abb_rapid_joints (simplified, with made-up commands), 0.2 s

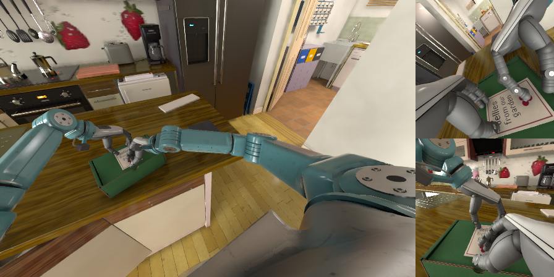R joints 56 25 -66 96 35 -46 82, 532 31 100, 3 67 -74, 100 2 6, 17, tips 15 30 124, 21 62 126, 4 63 125. L joints 72 5 -49 39 73 -66 -42, 626 50 96, 2 -3 -100, -47 88 -3, 40, tips 15 -19 125, 21 -74 125, 5 -74 125. Torso joints 472. Base. Head -32 43. Camera 95 -44 520, 63 -39 -68, -52 -85 0
T_ROB_R: MoveAbsJ [56.0,25.0,-66.3,95.6,35.3,-46.4,81.7], v10, fine, tool0;
T_ROB_R: g_MoveTo 17.5;
T_ROB_R: Set_thumb [15.4,30.1,124.2];
T_ROB_R: Set_index [21.0,62.4,125.6];
T_ROB_R: Set_middle [4.4,62.6,125.4];
T_ROB_L: MoveAbsJ [72.5,5.4,-49.1,38.7,72.6,-66.2,-42.3], v10, fine, tool0;
T_ROB_L: g_MoveTo 40.2;
T_ROB_L: Set_thumb [15.2,-19.2,124.8];
T_ROB_L: Set_index [20.8,-74.5,125.2];
T_ROB_L: Set_middle [4.5,-74.4,125.5];
Set_torso [472.2];
Set_base [0.0,0.0,0.0];
Set_head [-31.6,42.6];

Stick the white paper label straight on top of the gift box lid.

T_ROB_R: MoveAbsJ [57.6,28.7,-64.8,98.6,39.5,-47.7,80.0], v150, fine, tool0;
T_ROB_R: g_MoveTo 17.4;
T_ROB_R: Set_thumb [15.3,29.6,124.1];
T_ROB_R: Set_middle [3.6,63.0,125.4];
T_ROB_L: MoveAbsJ [72.1,5.3,-49.0,38.3,72.7,-65.8,-42.8], v20, fine, tool0;
T_ROB_L: g_MoveTo 39.4;
T_ROB_L: Set_thumb [14.7,-19.7,124.4];
T_ROB_L: Set_index [20.8,-75.1,125.2];
T_ROB_L: Set_middle [4.5,-73.8,125.6];
Set_base [0.1,0.0,0.0];
